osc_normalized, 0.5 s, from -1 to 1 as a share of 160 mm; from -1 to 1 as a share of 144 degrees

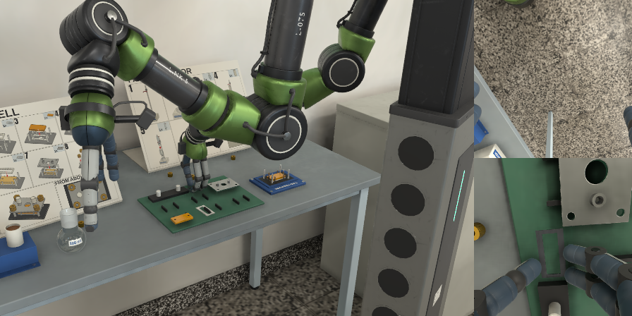R 502 10 23, 2 -1 -100, -95 31 -3, 20, tips 0 -20 146, 12 18 146, -12 18 146. L 190 569 321, 0 0 -100, -67 74 0, 126, tips 0 75 145, 12 -74 147, -12 -74 147. Base. Camera -371 996 681, 54 -74 -40, -80 -60 2

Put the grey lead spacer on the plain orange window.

[0.000, 0.000, 0.000, 0.000, 0.000, 0.000, 0.83, 0.000, 0.029, 0.002, 0.000, -0.026, 0.003, 0.000, -0.027, 0.003, 0.000, 0.000, 0.000, 0.000, 0.000, 0.000, -1.00, 0.000, 0.000, 0.000, 0.000, 0.000, 0.000, 0.000, 0.000, 0.000, 0.000, 0.000, 0.000]
